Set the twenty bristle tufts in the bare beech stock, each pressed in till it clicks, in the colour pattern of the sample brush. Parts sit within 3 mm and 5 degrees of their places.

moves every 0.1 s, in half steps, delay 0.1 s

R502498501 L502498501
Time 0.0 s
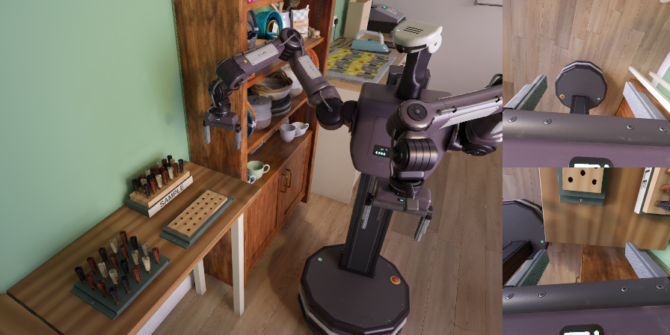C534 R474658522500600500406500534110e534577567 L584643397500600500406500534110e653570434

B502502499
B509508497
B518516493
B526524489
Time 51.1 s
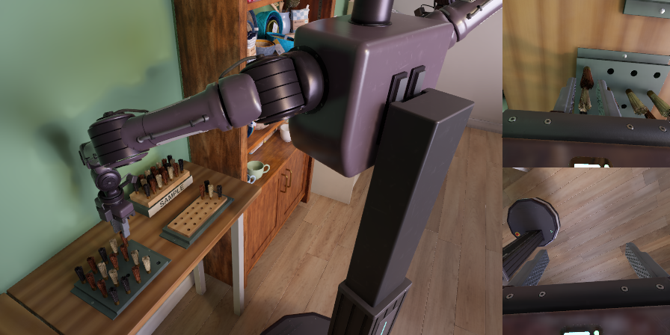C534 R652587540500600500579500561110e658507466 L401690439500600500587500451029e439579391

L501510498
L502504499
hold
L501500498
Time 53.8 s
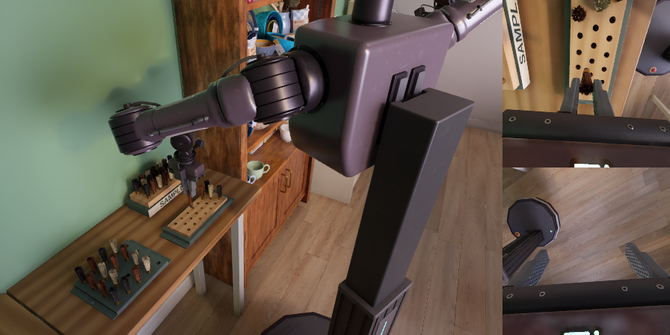C534 R652587540500600500579500561110e658507466 L454678478499600500587500451018e444583412

L564512545e528512559
L549516535
L530518519
L514518507
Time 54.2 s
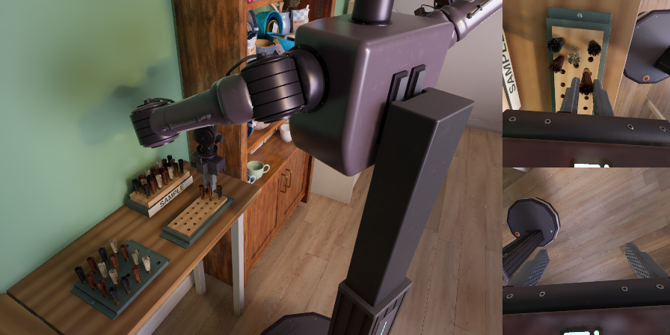C534 R652587541500600500579500561110e658507466 L467681488499600500587500451018e449586422

L504512499
hold
L499498498
hold
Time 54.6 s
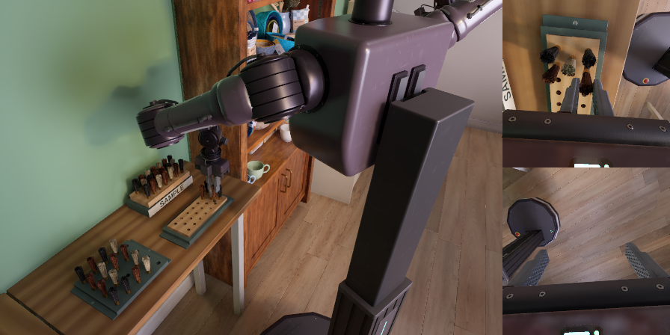C534 R652587540500600500579500561110e658507466 L468684488500600500587500451018e450586422

hold
hold
L501502498
L502506499
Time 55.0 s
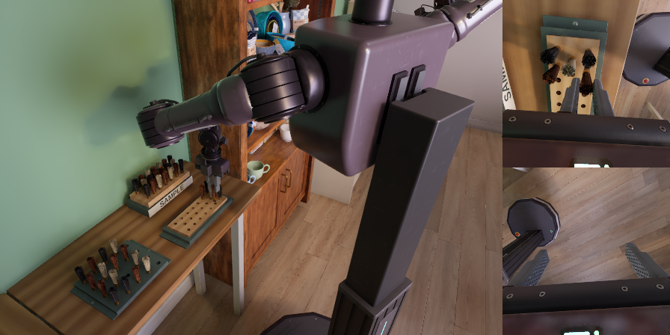C534 R652587541500600500579500561110e658507466 L468684488500600500587500451018e450586422

L502508499
L501508498
L501510498
L499512498
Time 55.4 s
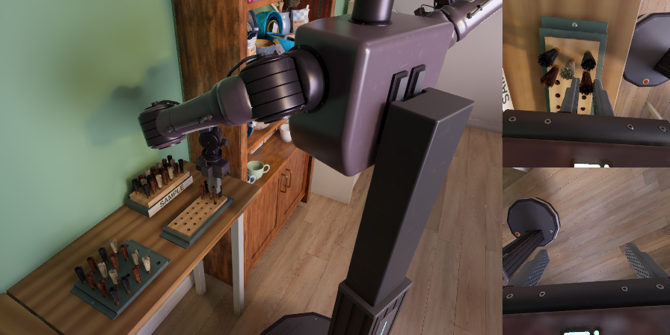C534 R652587540500600500579500561110e658507466 L468686489500600500587500451018e451587423

L499516496
L499524496
L498536494
L498542494
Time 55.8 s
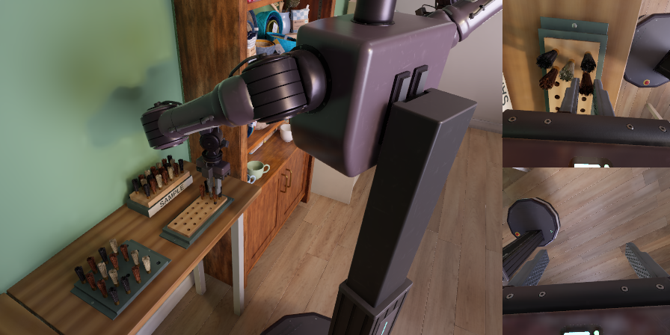C534 R653587540500600500579500561110e658507466 L468687489499600500587501451019e452588423

L499534496
L498530494
hold
hold
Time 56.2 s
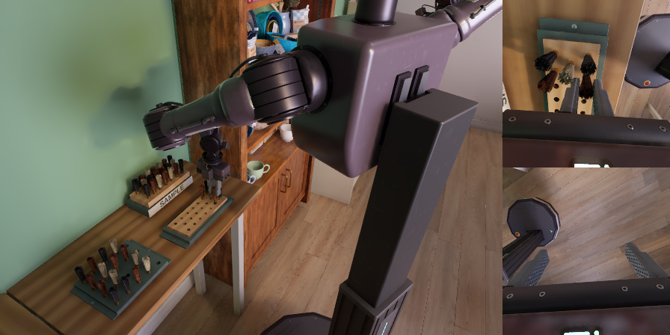C534 R653587540500600500579500561110e658507467 L468688489499600501587501451018e452589424

L498520492
L498510492
L498504492
L498498492
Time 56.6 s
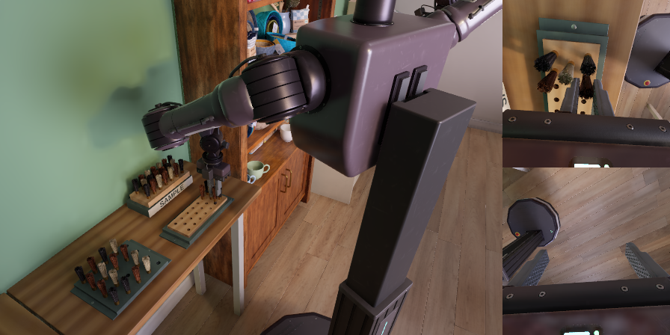C534 R652587541500600500579500561110e658507466 L468688489500600500587500450018e452589423

L498490494
L499482496
hold
hold
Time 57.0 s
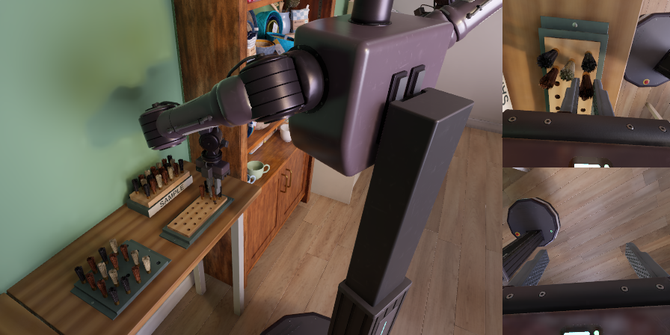C534 R652587540500600500579500561110e658507466 L468686489499600500587500451018e451588423

hold
hold
L501506498
L501512498
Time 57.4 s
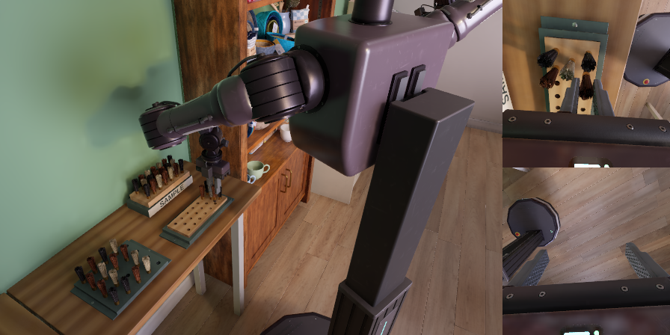C534 R652587541500600500579500561110e658507466 L468686489500600500587500451018e451588423

L501514496
L499514496
L499516496
L498518494
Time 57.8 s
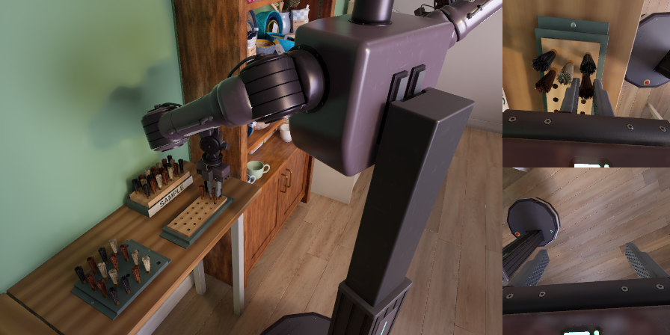C534 R652587540500600500579500561110e658507466 L468690489500600500587500451018e452589423

L497520495
L497522497
L499524496
hold
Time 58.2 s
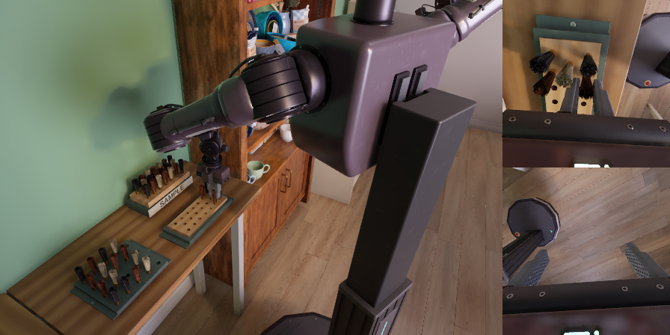C534 R653587540500600500579500561110e658507466 L468691489499600501587501451018e453590424

hold
L499512496
L499502496500498500510
L499500496500498500505
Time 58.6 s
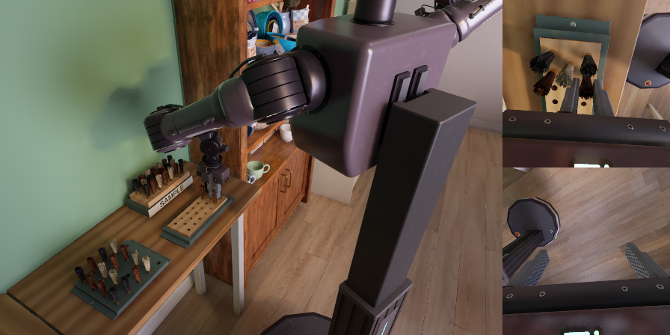C534 R652587541500600500579500561110e658507467 L468691489500600500587501451018e452590423

L499500496500500500500
hold
hold
hold
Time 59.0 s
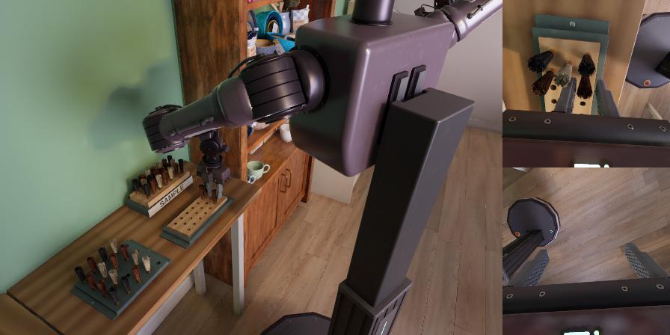C534 R652587540500600500579500561110e658507466 L468691488499600500587501451023e452590423

L499496498
L501480498
L501460498
L498436494e481470497
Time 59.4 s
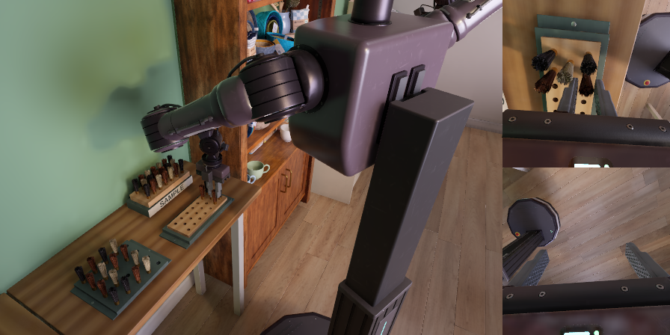C534 R652587541500600500579500561110e658507466 L468687488500600500587500451023e451588422

L491422488500500500506
L469430471
L448450452e461456457
L429480436e464462443
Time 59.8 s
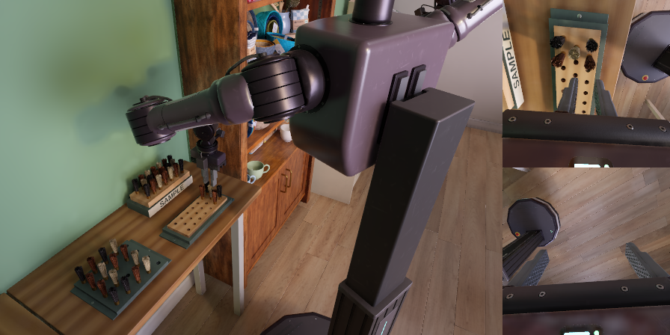C534 R652587541500600500579500561110e658507466 L462672483499600500587501451028e443580415

L421502428e474478434
L420514424e480486433
L420514426
L421512428
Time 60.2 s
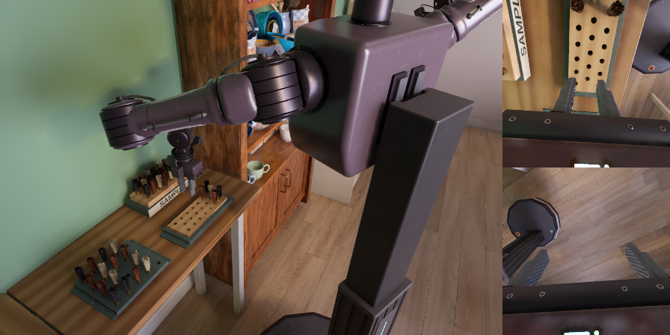C534 R652587540500600500579500561110e658507466 L444674467500600500587500451029e438575400

L418512427
L418514427
L420514426
L420512426
